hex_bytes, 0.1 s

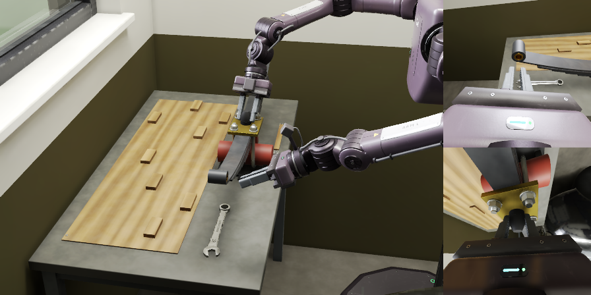R 70 811 1687, -22 82 -54, 93 1 -37, 32. L 52 766 1238, -89 43 12, 21 16 97, 13. Base. Camera 988, 0 48 88, 100 1 0

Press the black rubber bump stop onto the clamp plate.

800800800800800800FFF8018017FB800800800E2A800800800
